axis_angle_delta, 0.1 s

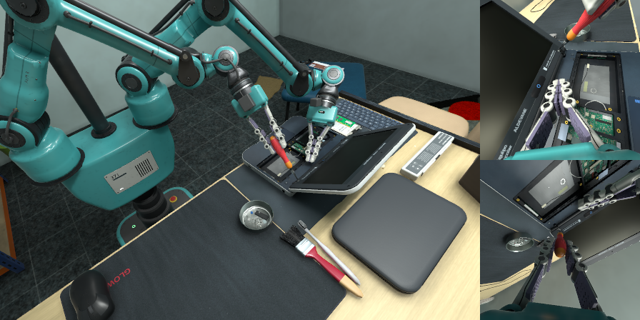R 517 322 142, 69 0 -72, 52 69 50, 20. L 566 421 51, 34 -75 -57, -91 -42 0, 0. Camera 876 -50 620, -58 40 -71, 65 75 -11

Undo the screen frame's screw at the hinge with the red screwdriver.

right position: 0.3 0.0 -0.1; rotation: -0.67 -0.01 0.74 7.5; gripper: 0.0
left position: 0.0 0.0 -0.2; rotation: 0.39 0.85 -0.35 0.4; gripper: 0.0
